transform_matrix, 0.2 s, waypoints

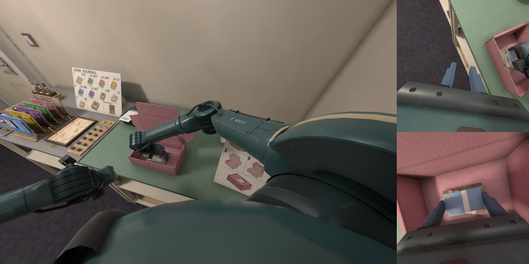R 554 -89 46, 26 -28 -92, -75 -67 -1, 83. L 442 128 168, 48 6 -87, 9 -100 -1, 30. Base. Head -33 46. Camera 97 -44 632, 58 -38 -72, -55 -84 0
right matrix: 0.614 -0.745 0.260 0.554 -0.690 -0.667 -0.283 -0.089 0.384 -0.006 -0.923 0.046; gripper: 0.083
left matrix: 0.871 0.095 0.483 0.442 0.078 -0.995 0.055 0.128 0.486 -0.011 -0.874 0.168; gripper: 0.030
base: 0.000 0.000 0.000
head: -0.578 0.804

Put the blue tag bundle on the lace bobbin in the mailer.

right matrix: 0.614 -0.744 0.262 0.554 -0.689 -0.668 -0.282 -0.090 0.385 -0.007 -0.923 0.043; gripper: 0.095
left matrix: 0.871 0.095 0.483 0.442 0.078 -0.995 0.055 0.128 0.486 -0.010 -0.874 0.168
head: -0.576 0.804
